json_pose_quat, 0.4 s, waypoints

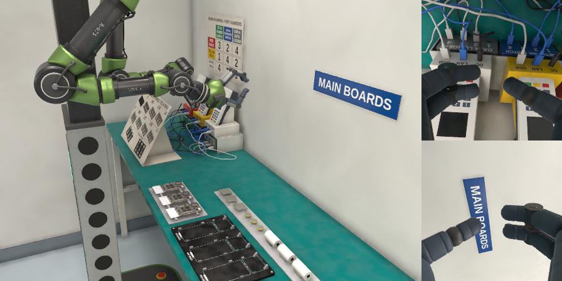R 387 -231 1263, 98 -4 20, -20 1 98, 21, tips 0 -20 129, 12 18 131, -12 19 131. L 422 389 1004, 31 1 -95, -1 100 0, 24, tips 0 21 129, 12 -20 130, -12 -20 130. Base. Camera -187 -1300 1557, 36 86 -38, 92 -38 0
{"right": {"position": [0.387, -0.231, 1.263], "rotation": [0.557, 0.457, 0.440, 0.536], "gripper": 0.021, "thumb": [0.000, -0.020, 0.129], "index": [0.012, 0.018, 0.131], "middle": [-0.012, 0.019, 0.131]}, "left": {"position": [0.422, 0.389, 1.004], "rotation": [0.159, -0.005, 0.987, 0.003], "gripper": 0.024, "thumb": [0.000, 0.021, 0.129], "index": [0.012, -0.020, 0.130], "middle": [-0.012, -0.020, 0.130]}, "base": [0.000, 0.000, 0.000]}

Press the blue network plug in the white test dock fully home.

{"right": {"rotation": [0.557, 0.456, 0.440, 0.536]}, "left": {"position": [0.422, 0.379, 1.010], "rotation": [0.191, -0.007, 0.982, 0.002], "thumb": [0.000, 0.021, 0.130]}}
